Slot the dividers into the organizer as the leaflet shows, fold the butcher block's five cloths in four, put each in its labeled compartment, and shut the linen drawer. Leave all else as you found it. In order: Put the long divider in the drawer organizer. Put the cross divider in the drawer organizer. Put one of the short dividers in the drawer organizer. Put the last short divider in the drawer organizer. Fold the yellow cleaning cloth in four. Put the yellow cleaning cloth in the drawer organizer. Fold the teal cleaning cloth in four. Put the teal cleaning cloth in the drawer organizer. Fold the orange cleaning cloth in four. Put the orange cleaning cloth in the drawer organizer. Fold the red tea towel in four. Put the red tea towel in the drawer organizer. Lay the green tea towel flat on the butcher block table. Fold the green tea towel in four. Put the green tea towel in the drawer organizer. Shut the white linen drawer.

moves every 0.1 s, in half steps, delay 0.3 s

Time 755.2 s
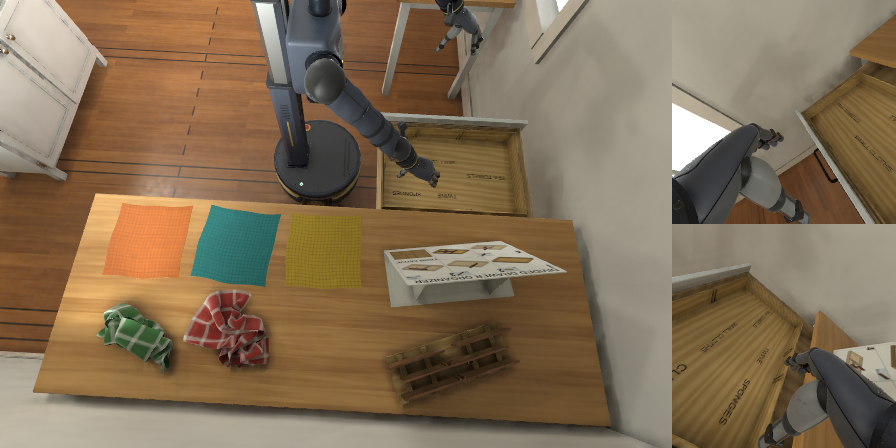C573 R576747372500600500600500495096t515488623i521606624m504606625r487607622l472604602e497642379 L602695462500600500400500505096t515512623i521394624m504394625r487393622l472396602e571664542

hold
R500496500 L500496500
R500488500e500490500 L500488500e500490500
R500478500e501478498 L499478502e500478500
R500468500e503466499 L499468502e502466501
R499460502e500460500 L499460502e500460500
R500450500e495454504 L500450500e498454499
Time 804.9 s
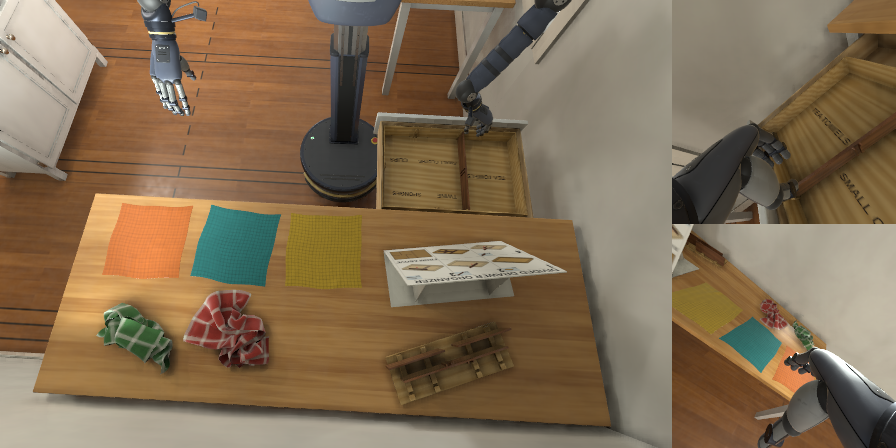C573 R402675399500600500496500400096t515488623i521606624m504606625r487607622l472604602e408571478 L640757426500600500401500513031t515476624i521431625m504430625r488430621l472429610e653648463

L468432440500532500500
L468432440499532502500
L468432440499532502500
L468430440500532500500
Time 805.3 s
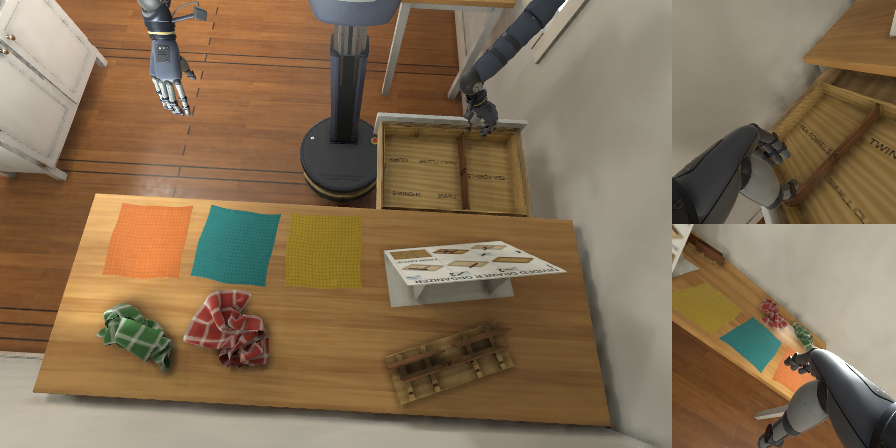C573 R402675399500600500496500400096t515488623i521606624m504606625r487607622l472604602e408571478 L634741415500600500405500531031t515476624i521431625m504430625r488430621l472429610e654642466

L468430440500532500500
L468432440500532500500
L468432440500530500500
L466432439499530502500
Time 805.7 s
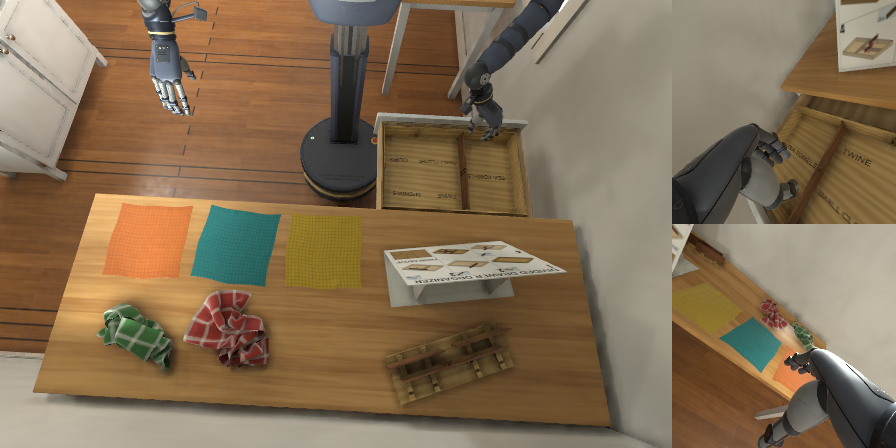C573 R402675399500600500496500400096t515488623i521606624m504606625r487607622l472604602e408570478 L627726403500600500415500553031t515476624i521431625m504430625r488430621l472429610e655639467

L468432440499532502500
L468430440500532500500e497492476
L467430442500532500500e497490472
L467432442498532499500
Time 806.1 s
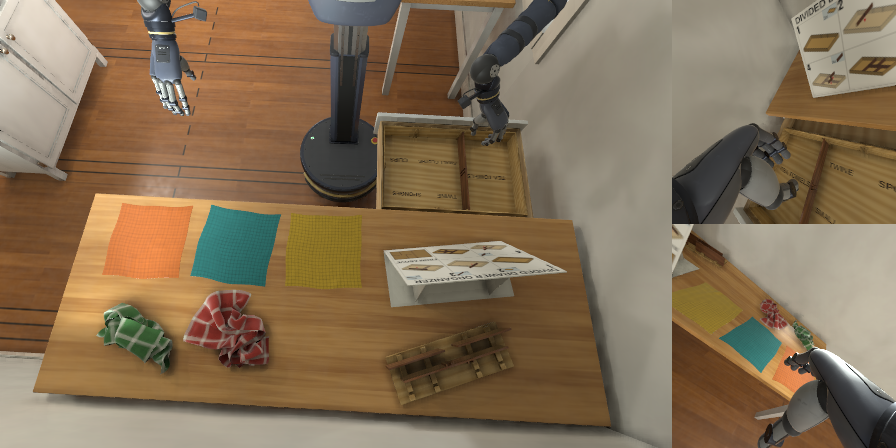C573 R402675399500600500496500400096t515488623i521606624m504606625r487607622l472604602e408570478 L620712390500600500429500571031t515476624i521431625m504430625r488430621l472429610e655639465

L469434443498530499500
L472438445499528502500
L475446454499524502500
L481456463500520500500
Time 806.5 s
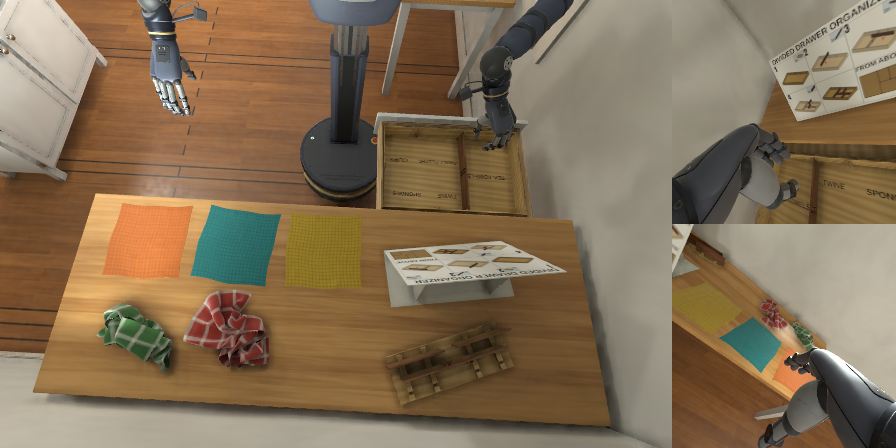C573 R402676399500600500496500400096t515488623i521606624m504606625r487607622l472604602e407571478 L613697377500600500448500586031t515476624i521431625m504430625r488430621l472429610e653637459

L486468471500514500500
L488476478500510500500
L491482484500508500500
L495486489500506500500
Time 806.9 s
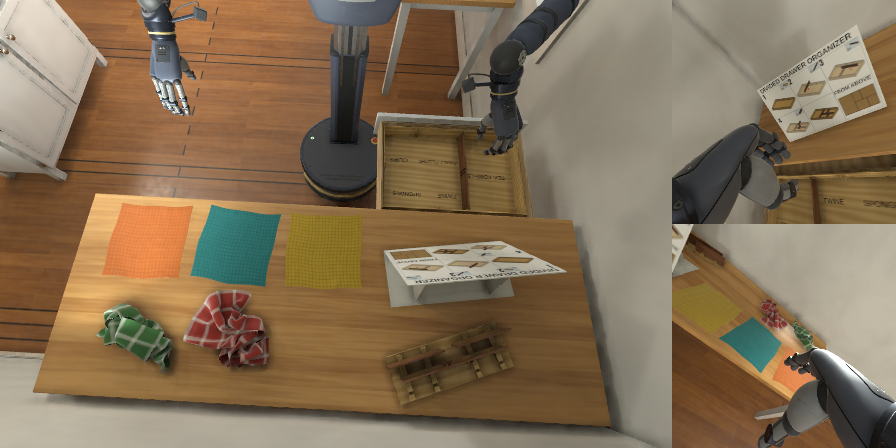C573 R402675399500600500496500400096t515488623i521606624m504606625r487607622l472604602e408570478 L607685367500600500465500594031t515476624i521431625m504430625r488430621l472429610e652636452

L496492495
hold
hold
hold
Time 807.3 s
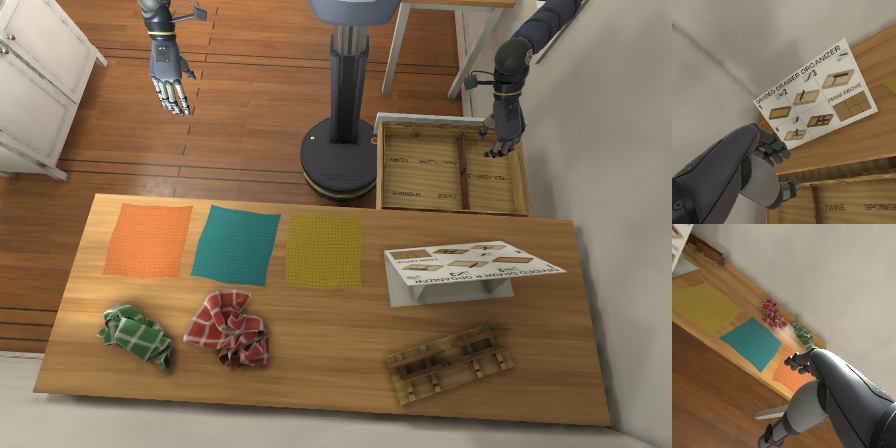C573 R402675399500600500496500400096t515488623i521606624m504606625r487607622l472604602e408570478 L605681363500600501471499596031t515476624i521431625m504430625r488430621l472429610e650636449

Lt500501501i500498501
Lt500508502i500489502m500494501r500505498l500501499
Lt500521502i501478502m501482502r501521485l503513495
L500500500500502500500t500529500i502470499m501471501r502528467l506528480
Lt500528497m502471499r502523454l506529463
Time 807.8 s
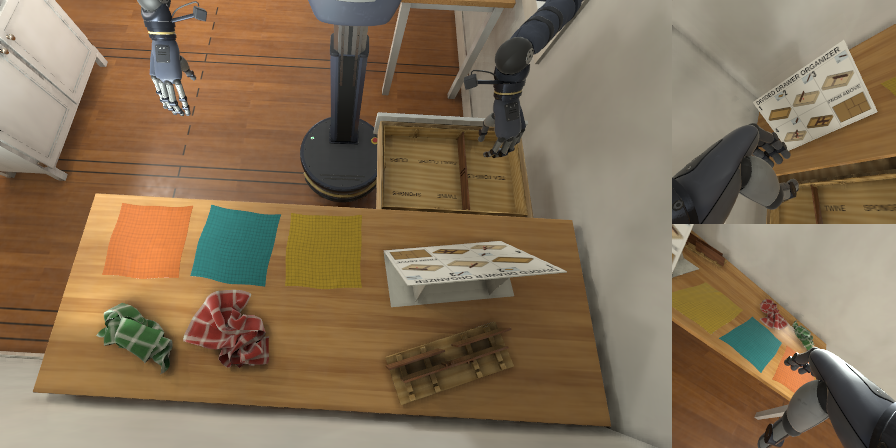C573 R402675399500600500496500400096t515488623i521606624m504606625r487607622l472604602e408571478 L605681363500600500471500596032t515477625i521429626m504430625r488430621l472429609e650636449

Li501486497m501480498r501508463l503518459
Lm501491498r501501479l501505471
hold
Lr500500498
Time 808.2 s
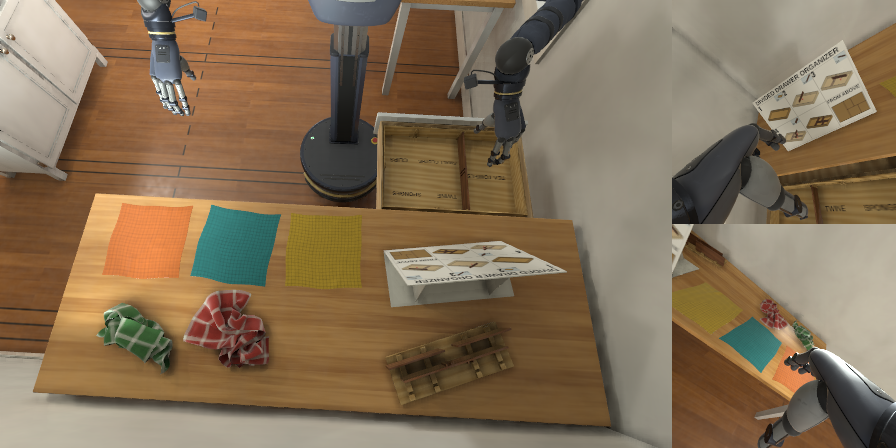C573 R402675399500600500496500400096t515488623i521606624m504606625r487607622l472604602e407571478 L605681363500600500472500596094t515508624i523398626m506399627r490461580l479460580e650636449

Lr500500498 B502500500
Ll500499499 B507500500
L501500498 B514500500
B522500499
